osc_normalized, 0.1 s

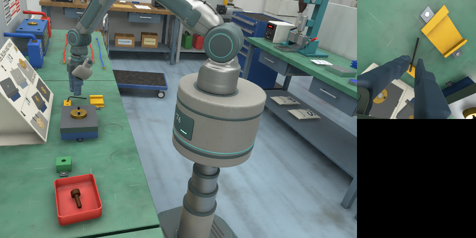R 473 -446 50, 10 3 -99, -30 95 0, 16. Camera 677 834 620, -45 -76 -47, -88 45 12

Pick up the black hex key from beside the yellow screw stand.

[-0.002, -0.002, -0.028, 0.014, 0.006, 0.013, 0.71]
